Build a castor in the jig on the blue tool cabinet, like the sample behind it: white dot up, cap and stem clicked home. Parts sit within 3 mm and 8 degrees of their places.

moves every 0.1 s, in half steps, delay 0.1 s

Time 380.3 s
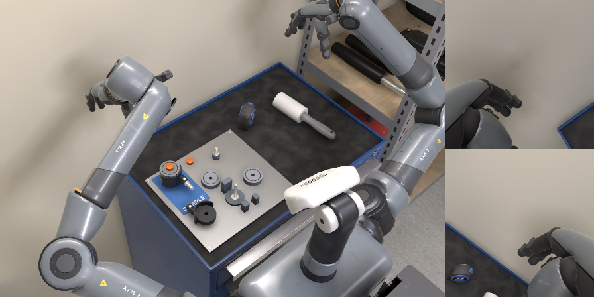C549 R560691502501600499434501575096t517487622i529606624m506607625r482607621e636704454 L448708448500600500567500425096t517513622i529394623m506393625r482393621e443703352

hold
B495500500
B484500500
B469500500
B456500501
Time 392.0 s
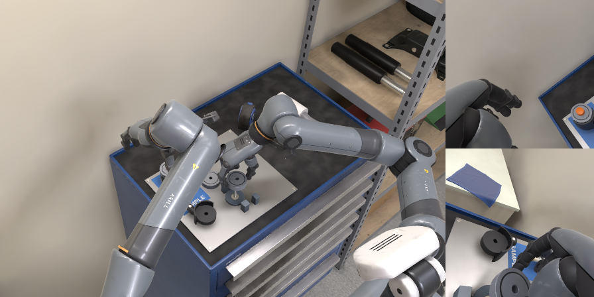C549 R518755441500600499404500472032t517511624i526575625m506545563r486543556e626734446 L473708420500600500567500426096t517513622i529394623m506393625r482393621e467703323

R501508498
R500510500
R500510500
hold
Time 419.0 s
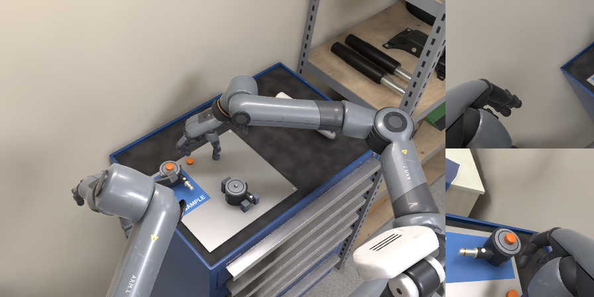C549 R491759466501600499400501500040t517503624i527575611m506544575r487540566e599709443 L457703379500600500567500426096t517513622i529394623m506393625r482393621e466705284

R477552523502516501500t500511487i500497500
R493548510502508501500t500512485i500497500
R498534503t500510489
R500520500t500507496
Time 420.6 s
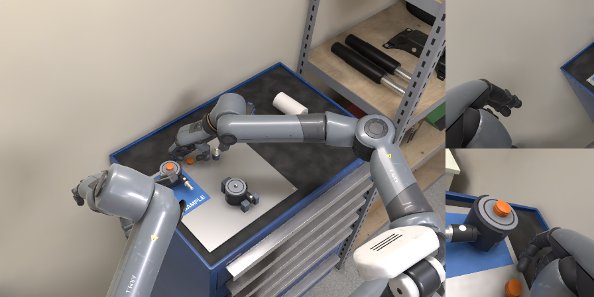C549 R488774470500600500401500511019t517522608i526571609m506544575r487540567e597714444 L457703379500600500567500426096t517513622i529394623m506393625r482393621e466705284

R501510498
R500510500
R500508500
R500508500
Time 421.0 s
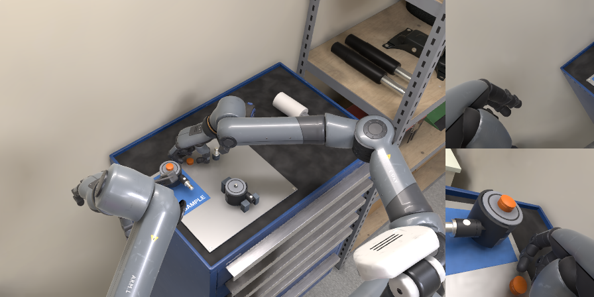C549 R488776470500600500401500511019t517522608i526571609m506544575r487540567e597715444 L457703379500600500567500426096t517513622i529394623m506393625r482393621e466705284

R500508500
R500500500
hold
hold
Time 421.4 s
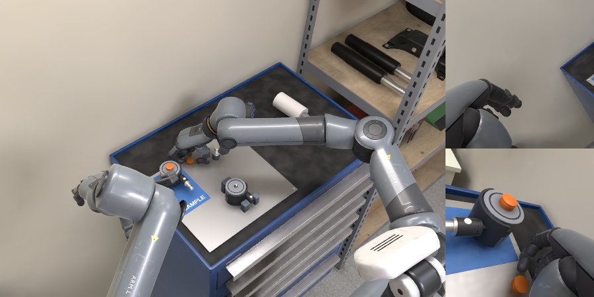C549 R487776470500600500401500511019t517522607i526570609m506544575r487540567e597715444 L457703379500600500567500426096t517513622i529394623m506393625r482393621e466705284

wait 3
Rt500502500i500499500
Rt500505500i500495500
hold
Ri500495500
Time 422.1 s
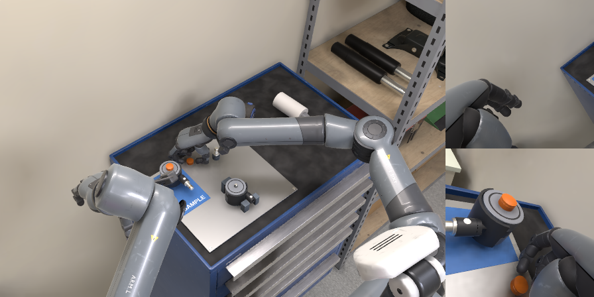C549 R487776470500600500401500511012t517526607i526566609m506544575r487540567e597715444 L457703379500600500567500426096t517513622i529394623m506393625r482393621e466705284

Rt500502500i500495500
Ri500495500
Rt500502500i500495500
Rt500503500i500495500
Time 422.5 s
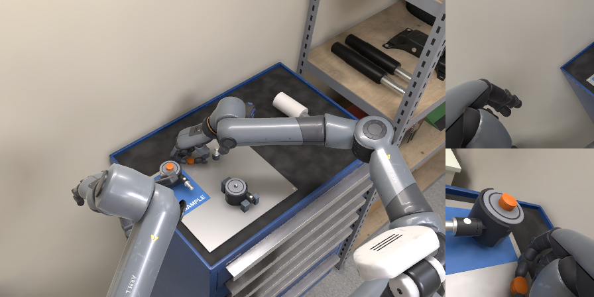C549 R487776470500600500401500511008t517527608i525561609m506544575r487540567e597715444 L457703379500600500567500426096t517513622i529394623m506393625r482393621e466705284

Rt500499500i500499500
Rt500502499i500498498m500500498r500500499
Rt501504498i500496497m500500497r500500497
Rt501506498m500500497
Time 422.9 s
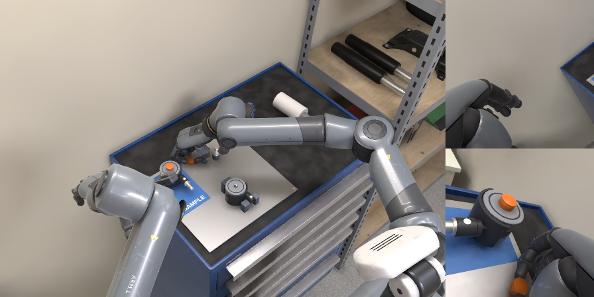C549 R487776470500600500401500511007t517528607i525560608m506544574r487540566e597715444 L457703379500600500567500426096t517513622i529394623m506393625r482393621e466705284

Rt501506498i500494498m500500497r500500497
R500492500m500500497r500500497
R501482498m500500497r500500497
R512470493m500500497r500500497
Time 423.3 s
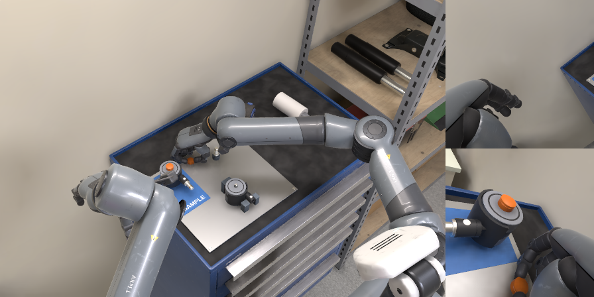C549 R488775470500600500401500511006t517529607i525560609m506544570r487540562e597715444 L457703379500600500567500426096t517513622i529394623m506393625r482393621e466705284

R523462484
R543460471m500500497r500500497
R561462459
R575460449m500500497r500501498e584460496
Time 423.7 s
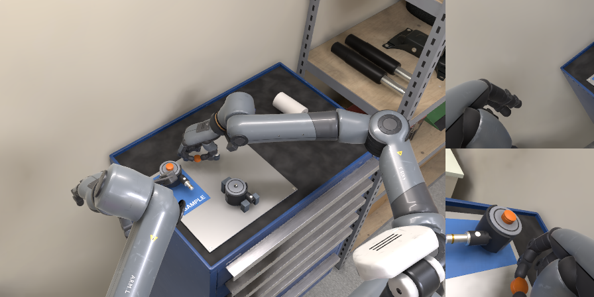C549 R496766464500600500401500511006t517529607i525560609m506544566r487541559e608709445 L457703379500600500567500426096t517513622i529394623m506393625r482393621e466705284

R582458442500500500500
R581460443
R575464449m500501498r500501499
R559478458
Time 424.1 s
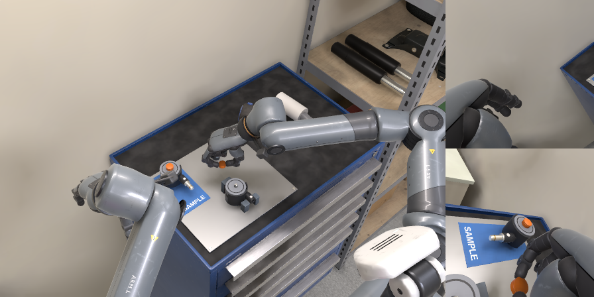C549 R514758452499600501401499511006t517529607i525560609m506544564r487542557e628703442 L457703379500600500567500425096t517513622i529394623m506393625r482393621e466705284

R544494469
R527510482
R510518492
R503514499
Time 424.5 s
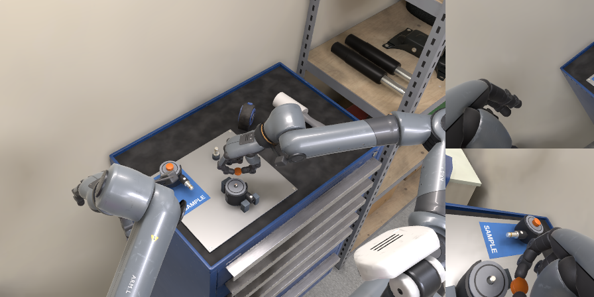C549 R520758448500600500401500511006t517529607i525560609m506545563r487542557e634703440 L457703379500600500567500425096t517513622i529394623m506393625r482393621e466705284

R500506500
hold
hold
R498500489
R496500478501500503500
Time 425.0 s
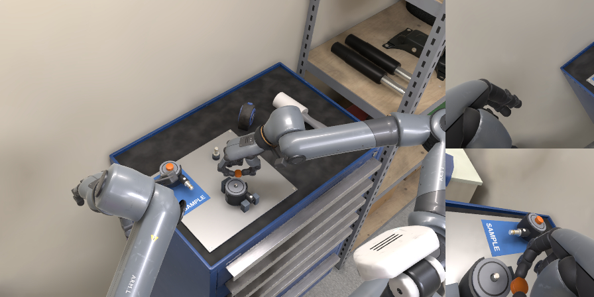C549 R520759447500600500401500511006t517529607i525560609m506545563r487542557e634703441 L457703379500600500567500426096t517513622i529394623m506393625r482393621e466705284

R496500473502500504500
R497502472502500504500
R499502480
R499500490502500501500
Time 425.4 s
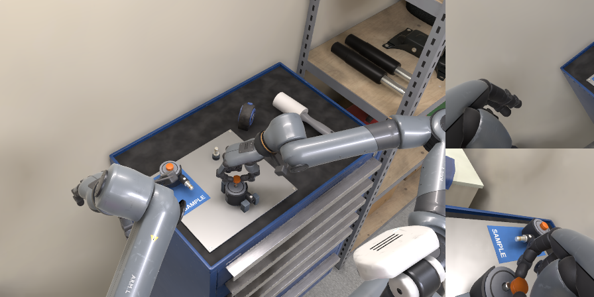C549 R519760442498600501401498511006t517529607i525560609m506545563r487542557e635703440 L457703379500600500567500426096t517513622i529394623m506393625r482393621e466705284

R499502497
R499506497
R501510498
R500512500
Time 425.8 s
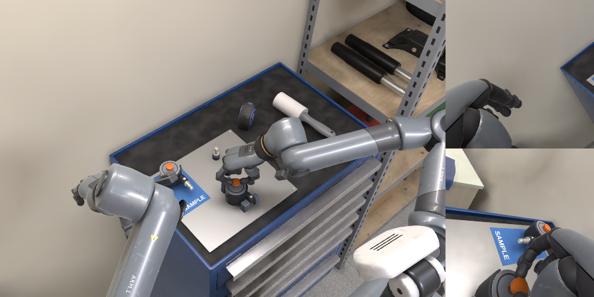C549 R519761441497600502401497511006t517529607i525560609m506545563r487542557e635704440 L457703379500600500567500426096t517513622i529394623m506393625r482393621e466705284

R500510500
R500506500e498494499
hold
hold
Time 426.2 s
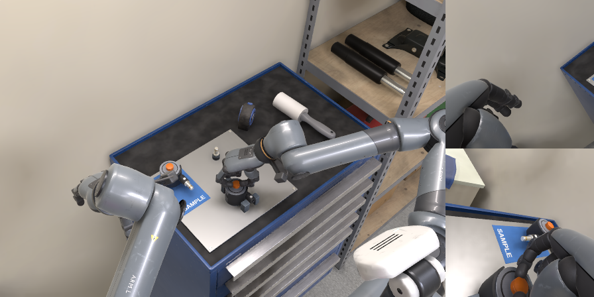C549 R519762441497600502401497511006t517529607i525560609m506545563r487542557e635703440 L457703379500600500567500425096t517513622i529394623m506393625r482393621e466705284

hold
hold
Rt501502499i500497498
Rt500499500i500499500
Ri500501500
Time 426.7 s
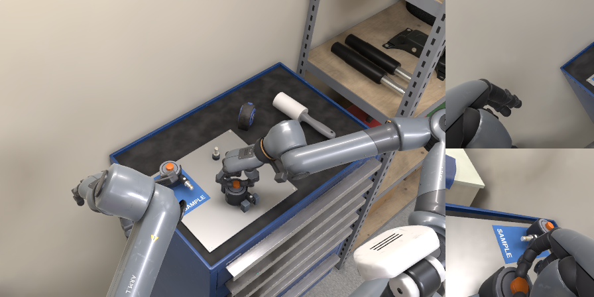C549 R519762441497600502401497511007t517529607i525560609m506545563r487542557e635703440 L457703379500600500567500426096t517513622i529394623m506393625r482393621e466705284

Rt500498500i500502500
Rt500498500i500502500
Rt500497500i500503500
Rt500495500i500507500m500499504r500499504
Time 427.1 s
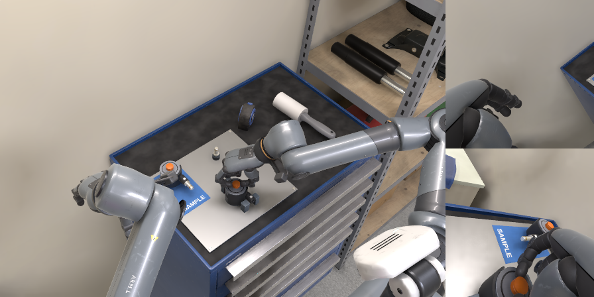C549 R519762441497600502401497511011t517526607i525563609m506545563r487542557e635703440 L457703379500600500567500426096t517513622i529394623m506393625r482393621e466705284

R500500500t501497500m500498507r500499505
Rm500499508r500499505
Rm500500506r500499505
R500496500m500501505r500499505
